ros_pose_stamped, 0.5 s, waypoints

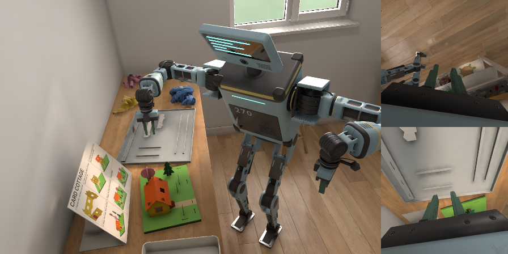R 387 -468 135, 16 13 -98, -63 78 0, 30. L 331 417 152, 0 0 -100, 100 0 0, 30. Base. Camera 1228 554 1036, -62 -54 -57, -60 79 -10
right_pose: {position: {x: 0.3869, y: -0.4680, z: 0.1355}, orientation: {x: -0.331, y: 0.938, z: 0.034, w: 0.100}}
right_gripper: {position: 0.0297}
left_pose: {position: {x: 0.3311, y: 0.4175, z: 0.1519}, orientation: {x: -0.707, y: -0.707, z: -0.001, w: 0.001}}
left_gripper: {position: 0.0299}
base: {forward: 0.0000, left: 0.0000, turn_left: 0.000}

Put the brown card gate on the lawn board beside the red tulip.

right_pose: {position: {x: 0.2903, y: -0.6431, z: 0.0958}, orientation: {x: -0.288, y: 0.952, z: 0.029, w: 0.101}}
